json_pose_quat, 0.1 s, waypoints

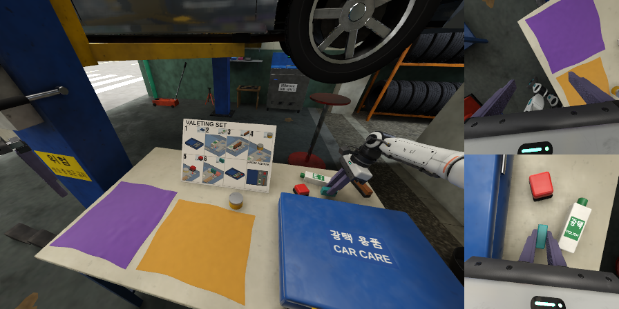R 546 -489 38, 9 24 -97, 94 -34 0, 21. L 379 379 289, 0 0 -100, 77 -64 0, 128. Base. Camera 157 -12 556, 80 -11 -59, -13 -99 0
{"right": {"position": [0.546, -0.489, 0.038], "rotation": [0.075, -0.811, -0.571, -0.107], "gripper": 0.021}, "left": {"position": [0.379, 0.379, 0.289], "rotation": [0.002, 0.905, 0.424, 0.000], "gripper": 0.128}, "base": [0.000, 0.000, 0.000]}

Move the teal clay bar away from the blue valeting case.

{"right": {"position": [0.550, -0.472, 0.097], "rotation": [0.074, -0.811, -0.570, -0.107], "gripper": 0.000}, "left": {"rotation": [-0.001, 0.906, 0.422, 0.001]}}
